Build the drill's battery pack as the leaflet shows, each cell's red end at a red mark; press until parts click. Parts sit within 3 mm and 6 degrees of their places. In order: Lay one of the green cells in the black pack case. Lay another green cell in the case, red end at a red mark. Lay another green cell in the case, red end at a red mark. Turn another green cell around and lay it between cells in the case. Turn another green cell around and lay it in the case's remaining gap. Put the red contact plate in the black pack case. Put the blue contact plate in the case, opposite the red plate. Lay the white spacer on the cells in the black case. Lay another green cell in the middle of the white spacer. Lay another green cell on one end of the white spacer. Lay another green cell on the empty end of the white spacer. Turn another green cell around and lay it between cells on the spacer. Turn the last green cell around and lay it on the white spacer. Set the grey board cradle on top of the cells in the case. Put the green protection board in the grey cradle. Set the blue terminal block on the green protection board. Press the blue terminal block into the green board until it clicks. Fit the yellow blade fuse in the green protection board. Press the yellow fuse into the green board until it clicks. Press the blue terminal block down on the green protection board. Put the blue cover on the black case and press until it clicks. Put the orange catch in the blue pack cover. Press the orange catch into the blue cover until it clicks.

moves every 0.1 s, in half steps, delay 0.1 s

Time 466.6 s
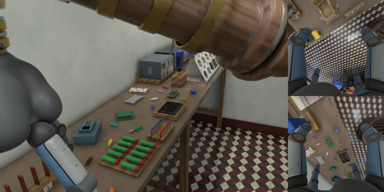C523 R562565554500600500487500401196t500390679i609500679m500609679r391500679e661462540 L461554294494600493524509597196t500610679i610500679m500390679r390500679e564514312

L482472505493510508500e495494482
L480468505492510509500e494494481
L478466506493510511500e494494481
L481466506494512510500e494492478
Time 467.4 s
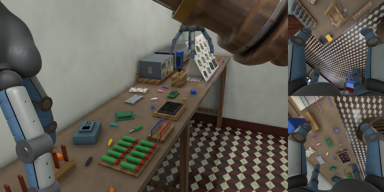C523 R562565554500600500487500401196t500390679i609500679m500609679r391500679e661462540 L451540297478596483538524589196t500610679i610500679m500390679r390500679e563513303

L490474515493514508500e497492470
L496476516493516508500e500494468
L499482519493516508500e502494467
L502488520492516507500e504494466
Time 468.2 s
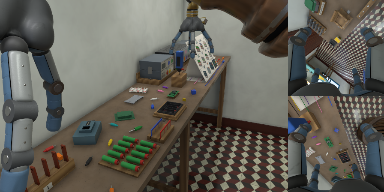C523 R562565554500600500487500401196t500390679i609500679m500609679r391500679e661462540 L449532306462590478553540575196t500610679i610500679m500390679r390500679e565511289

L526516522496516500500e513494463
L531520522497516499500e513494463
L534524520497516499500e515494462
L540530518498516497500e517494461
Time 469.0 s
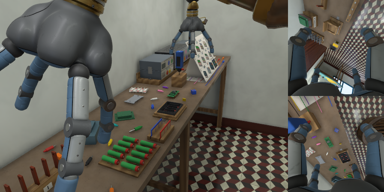C523 R562565554500600500487500401196t500390679i609500679m500609679r391500679e661462540 L463543317459589482570544557196t500610679i610500679m500390679r390500679e574510272

L565548513501512490500e524494466
L571552512502512487500e525496467
L576552512501512486500e524494470
L578552511503510485500e525496472
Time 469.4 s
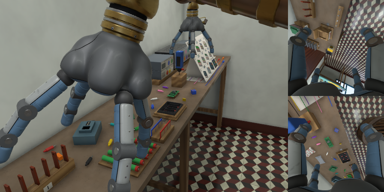C523 R562565554500600500487500401196t500390679i609500679m500609679r391500679e661462540 L478554321463592485578539549196t500610679i610500679m500390679r390500679e581509264

L579550510504510486500e526496473
L581548509504510486500e527496475
L583546508503508485500e527496478
L585546507503508485500e526498481
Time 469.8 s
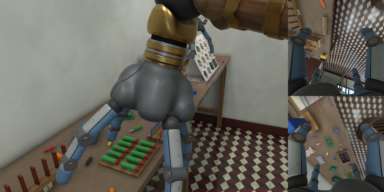C523 R562565554500600500487500401196t500390679i609500679m500609679r391500679e660462540 L493565324470595489584532544196t500610679i610500679m500390679r390500679e589509257

L583542508504508484500e527498482
L580538507504506484500e525498483
L577534507505504485500e524498486
L576532508504504486500e525500488
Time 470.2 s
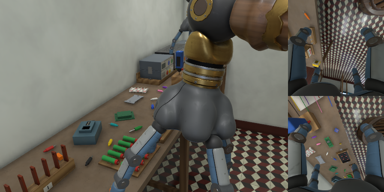C523 R562565554500600500487500401196t500390679i609500679m500609679r391500679e660462540 L514576326481598493590520539196t500610679i610500679m500390679r390500679e596508252

L573528507504504486500e522500490
L569524504504504486500
L564520503505504488500
L558518504503504489500
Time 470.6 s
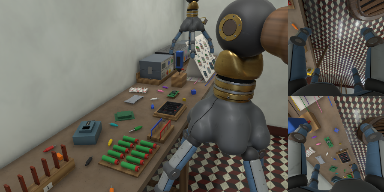C523 R562565554500600500487500401196t500390679i609500679m500609679r391500679e660462540 L530582328490599496593511536196t500610679i610500679m500390679r390500679e602508249

L551516505503502489500
L544512505504502491500
L537510504503502494500
L532508503501500495500
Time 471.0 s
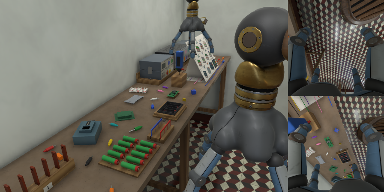C523 R562565554500600500487500401196t500390679i609500679m500609679r391500679e660462540 L542586330497600499594504534196t500610679i610500679m500390679r390500679e607508247

L523506501501500495500
L516504500
L508502498
hold
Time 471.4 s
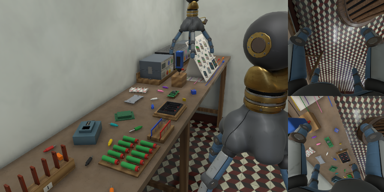C523 R562565554500600500487500401196t500390679i609500679m500609679r391500679e660462540 L547587331500600500594500534196t500610679i610500679m500390679r390500679e609508247

L502498496
hold
hold
L502500499
hold
hold
L502498496
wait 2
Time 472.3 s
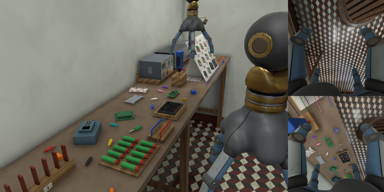C523 R562565554500600500487500401196t500390679i609500679m500609679r391500679e660462540 L548588331500600500594500534196t500610679i610500679m500390679r390500679e609508247

hold
Li501500500r499500500
L502500499i509500496r491500496
Li521500490r479500490
Li529500483r471500483
Li522500487r478500487
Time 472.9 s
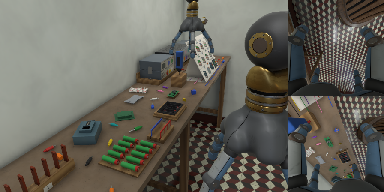C523 R562565554500600500487500401196t500390679i609500679m500609679r391500679e660462540 L548587331500600500594500534196t500610679i623500673m500390679r377500673e609508247

Li515500489r485500489
Li509500493r491500493
Li506500495r494500495
hold
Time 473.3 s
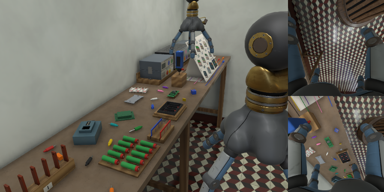C523 R562565554500600500487500401196t500390679i609500679m500609679r391500679e660462540 L548587331500600500594500534196t500610679i643500659m500390679r357500659e609508247

R499498494500502500500 L506504499500506500500t500496500m500505500
R492496482500508500500 L519518505500518500500t500490500m500510500
R482492464500520500500 L529534511500534500500t500488500m500512500
R470484439500542500500 L537552513500554500500t500490500m500511500
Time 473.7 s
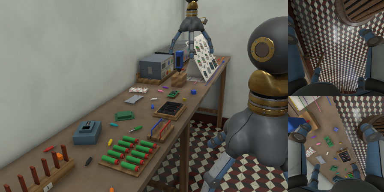C523 R561565552500600500482500402196t500390679i609500679m500609679r391500679e660462540 L550590332500600500597500524185t500603679i645500658m500398679r355500658e608507246

R461480423502560499500 L535558512500560500500t500493500m500511500
R454478416500570500500 L526544508503544501500t500495500m500511500
R455478422501570502500 L516526504503522501500t500495500m500511500
R464484433500556500500e466530489 L509510500t500494500m500511500
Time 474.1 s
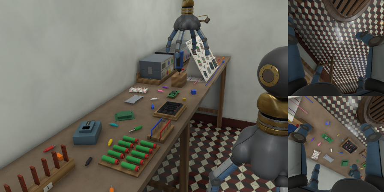C523 R551561535500600500440500420196t500390679i609500679m500609679r391500679e655469538 L556601335500600500599500488162t500593679i645500658m500411679r355500658e600503244

R474492446500538500500 Lt500493500m500511500
R485500465500522500500 L502498499500500500500t500492500m500511500
R493504479498510501500 Lt500492500m500512500
R498504492 Lt500492500m500512500
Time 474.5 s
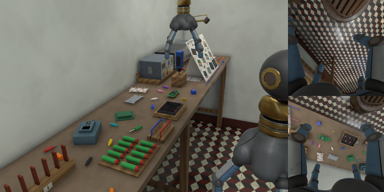C523 R546560526500600500421500439196t500390679i609500679m500609679r391500679e649475535 L557602335499600500599501486140t500584679i645500658m500424679r355500658e600503244

R501500497500500500500 Lt500492500m500512500
Lt500492500m500512500
Lt500492500m500512500
Lt500491500m500512500
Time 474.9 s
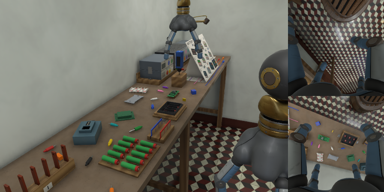C523 R546560525500600500421500439196t500390679i609500679m500609679r391500679e649475535 L557602335500600500599500486116t500574679i645500658m500438679r355500658e600503244

Lt500489500m500512500
R502496496 Lt500488500m500511500
Lt500488500m500506500
Lt500487500m500505500
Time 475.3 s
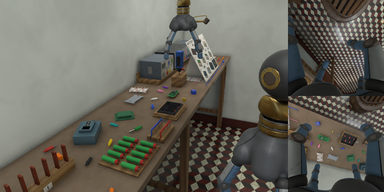C523 R546560525500600500421500439196t500390679i609500679m500609679r391500679e649475535 L557602335500600500599500487089t500561679i645500658m500452679r355500658e600503244

Lt500487500m500502500
Lt500495498m500509497
R502498496 Lt500498500m500501500
Lt500497499m500503499 B503498498
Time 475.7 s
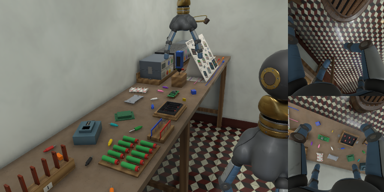C523 R546560525500600500421500439196t500390679i609500679m500609679r391500679e649475535 L557602335500600500599500487071t500548678i645500658m500458678r355500658e600503244

Lt500485496i496500504m500515494r504500504 B509495492
Lt500498500i501500500m500497500r499500500 B518490486
Lt500501501m500494502 B526485479
B534481474
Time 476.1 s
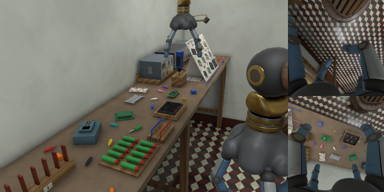C523 R546559529500600501419500441196t500390679i609500679m500609679r391500679e648475538 L553602339499600500599501484054t500539676i644500659m500466675r356500659e593503248

B540477468
B544474465
B547472462
B549471460
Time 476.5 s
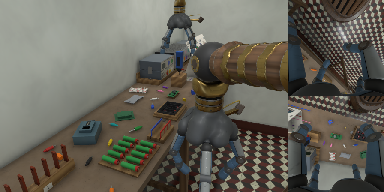C523 R545560555500600500413500450196t500390679i609500679m500609679r391500679e648475550 L531602365500600500596500474070t500545679i645500659m500455679r355500658e566503267

B549470459
B548471460
B546473462
B543475466
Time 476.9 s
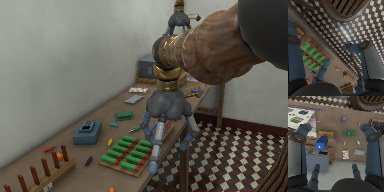C523 R549560584500600500408500461196t500390679i609500679m500609679r391500679e651475566 L512602397500600500592500462070t500545679i645500659m500455679r355500658e534503295

B537478470
B531482475
B524486480
B516491487
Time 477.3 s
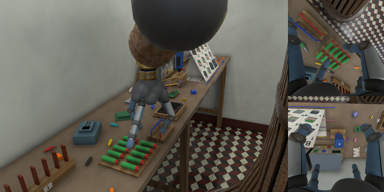C523 R554560604500600500405500469196t500390679i609500679m500609679r391500679e655475577 L501602421500600500589500454070t500545679i645500659m500455679r355500658e512503318

B507496493
hold
hold
hold
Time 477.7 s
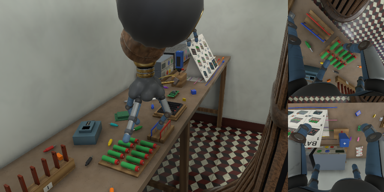C523 R556560607500600500404500471196t500390679i609500679m500609679r391500679e656475580 L499602425500600500588500452070t500545679i645500659m500455679r355500658e507503325

hold
hold
hold
hold
